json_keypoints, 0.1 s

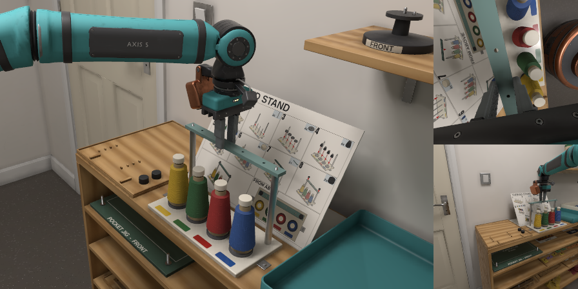R 551 -420 208, 0 0 -100, -96 29 0, 25. Camera -221 -841 648, 77 44 -46, 52 -86 4
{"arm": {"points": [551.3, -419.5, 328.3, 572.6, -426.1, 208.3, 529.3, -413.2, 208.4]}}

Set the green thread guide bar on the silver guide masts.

{"arm": {"points": [551.7, -419.2, 321.8, 568.6, -424.6, 201.8, 534.2, -414.3, 201.9]}}
